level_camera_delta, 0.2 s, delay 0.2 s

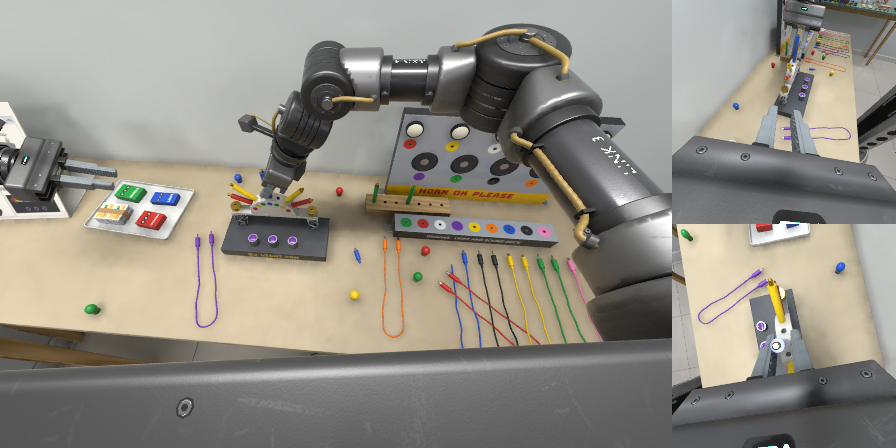R -154 460 388, -50 86 4, 8 0 100, 20. L -450 397 359, 88 44 18, 13 13 -98, 20. Base. Camera 639, 0 84 54, 100 0 0

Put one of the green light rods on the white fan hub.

R500485500500500500506 L586459516496500510500 B500500500
